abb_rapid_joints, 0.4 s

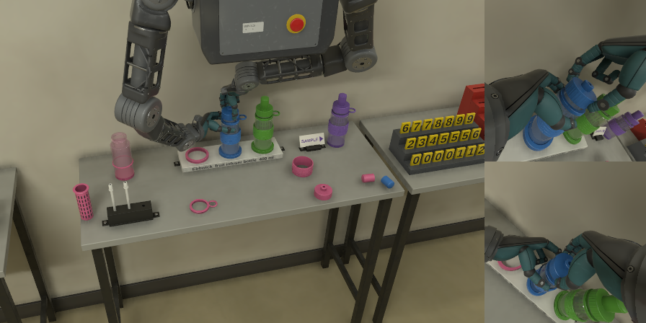R joints 21 26 -84 104 -13 -71 77, 323 7 199, 0 -3 -100, 98 22 0, 54, tips 15 16 125, 24 84 126, 6 84 125, -10 40 60. L joints -10 17 -37 67 -25 31 105, 326 8 145, 1 -95 -31, -100 -2 1, 60, tips 15 -10 124, 23 -84 125, 7 -85 125, -10 -43 56. Torso joints 738. Base. Camera -1210 346 1213, 76 -19 -62, -23 -97 1
T_ROB_R: MoveAbsJ [21.1,25.7,-84.1,103.6,-12.8,-70.7,76.6], vmax, fine, tool0;
T_ROB_R: g_MoveTo 53.6;
T_ROB_R: Set_thumb [15.1,15.5,124.5];
T_ROB_R: Set_index [23.8,83.8,125.8];
T_ROB_R: Set_middle [6.3,84.4,125.2];
T_ROB_R: Set_ring [-9.9,40.3,59.7];
T_ROB_L: MoveAbsJ [-9.8,17.1,-37.1,66.7,-24.9,30.5,105.4], vmax, fine, tool0;
T_ROB_L: g_MoveTo 59.9;
T_ROB_L: Set_thumb [15.2,-10.0,124.4];
T_ROB_L: Set_index [23.4,-84.4,125.3];
T_ROB_L: Set_middle [6.7,-85.3,125.1];
T_ROB_L: Set_ring [-10.2,-42.6,55.8];
Set_torso [738.1];
Set_base [0.0,0.0,0.0];

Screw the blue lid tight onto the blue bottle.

T_ROB_R: MoveAbsJ [13.2,12.3,-75.3,94.4,-20.3,-93.7,98.4], vmax, fine, tool0;
T_ROB_R: g_MoveTo 38.8;
T_ROB_R: Set_thumb [15.9,31.3,122.4];
T_ROB_R: Set_index [22.8,76.8,124.8];
T_ROB_R: Set_middle [6.1,76.1,124.2];
T_ROB_R: Set_ring [-9.9,41.3,56.7];
T_ROB_L: MoveAbsJ [-9.8,17.0,-37.0,66.6,-24.9,30.7,105.3], vmax, fine, tool0;
T_ROB_L: g_MoveTo 45.0;
T_ROB_L: Set_thumb [18.1,-51.6,113.4];
T_ROB_L: Set_index [21.6,-63.9,122.5];
T_ROB_L: Set_middle [6.2,-63.7,120.3];
T_ROB_L: Set_ring [-10.2,-43.6,55.8];
